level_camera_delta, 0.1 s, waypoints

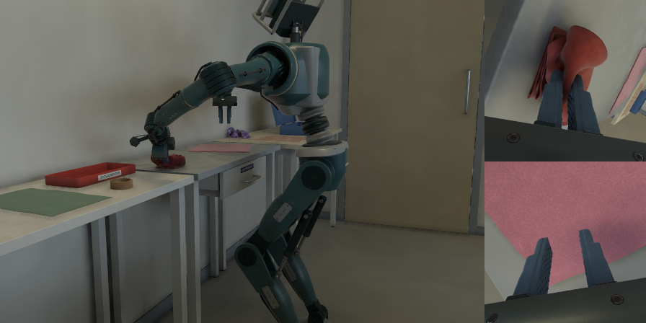R -84 133 2163, 0 100 -1, -92 0 39, 30. L -275 229 1580, 1 64 77, 2 -77 64, 7. Base. Camera 1048, 0 15 99, 100 0 0

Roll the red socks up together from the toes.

R500501500500500500500 L500488510499500500543 B500500500
